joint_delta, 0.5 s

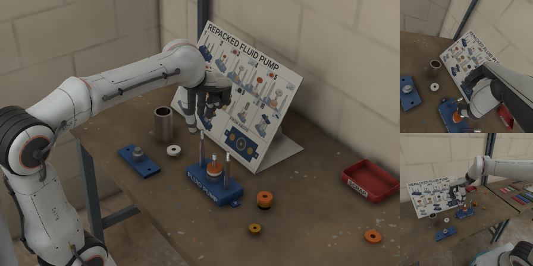R joints -16 -16 115 4 53 -42, 499 202 193, 3 3 -100, 81 59 4, 53, tips 22 29 177, 33 104 178, 9 103 178, -14 57 94, -31 55 84. Torso joints 369. Base. Camera -153 -884 1104, 41 68 -60, 86 -52 0

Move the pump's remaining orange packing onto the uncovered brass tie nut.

R606526579651453277499t500500500i500500500r500500499l500501499 B500500500
